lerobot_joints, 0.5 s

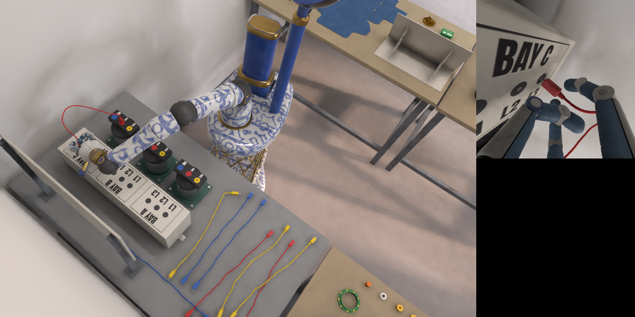R joints 16 60 -22 62 -50 62 107, 528 -483 174, -28 -84 -46, -13 -44 89, 34, tips 0 28 102, 20 11 146, -20 11 146. Torso joints 511. Base. Camera 1003 319 1488, -47 -13 -87, -42 91 8
{"j1.pos": 15.7, "j2.pos": 59.9, "j3.pos": -22.4, "j4.pos": 61.7, "j5.pos": -50.3, "j6.pos": 61.5, "j7.pos": 107.4, "grip.pos": 24, "thumb_x.pos": 0.0, "thumb_y.pos": 28.2, "thumb_z.pos": 102.4, "index_x.pos": 19.9, "index_y.pos": 11.4, "index_z.pos": 146.4, "middle_x.pos": -20.3, "middle_y.pos": 11.0, "middle_z.pos": 146.3, "t1.pos": 510.9, "forward.pos": 0.0, "left.pos": 0.0, "turn_left.pos": 0.0}

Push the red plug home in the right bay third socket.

{"j1.pos": 21.0, "j2.pos": 56.1, "j3.pos": -16.9, "j4.pos": 59.6, "j5.pos": -43.6, "j6.pos": 61.4, "j7.pos": 98.9, "grip.pos": 24, "thumb_x.pos": 0.0, "thumb_y.pos": 28.2, "thumb_z.pos": 101.8, "index_x.pos": 20.0, "index_y.pos": 11.2, "index_z.pos": 146.6, "middle_x.pos": -20.2, "middle_y.pos": 11.0, "middle_z.pos": 146.3, "t1.pos": 510.9, "forward.pos": 0.0, "left.pos": -0.1, "turn_left.pos": 0.0}
